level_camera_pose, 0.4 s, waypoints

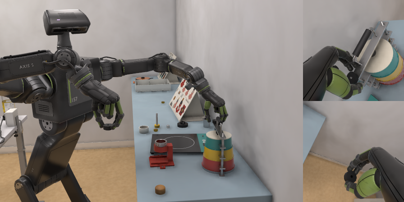R -138 314 922, 1 100 -1, 98 -1 -19, 21, tips 16 28 124, 25 63 126, 6 64 125, -11 43 56, -22 42 51. L 272 473 1398, 1 100 1, -83 0 56, 35, tips 14 -22 124, 24 -71 125, 7 -72 125, -10 -39 64, -21 -38 58. Base. Camera 664, -1 26 97, 100 3 0
R466578480501600499598499481021t500500500i500500500m500500500r500500500l500500500 L568618600501600501417500556035t500500500i500500500m500500500r500500500l500500500 B500500500

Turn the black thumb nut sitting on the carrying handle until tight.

R466578480501600499598499481006t503525491i497487496m500490496r501499500 L569618600500600501411500546030t501495499i500501500m500503500r500499501l500499501
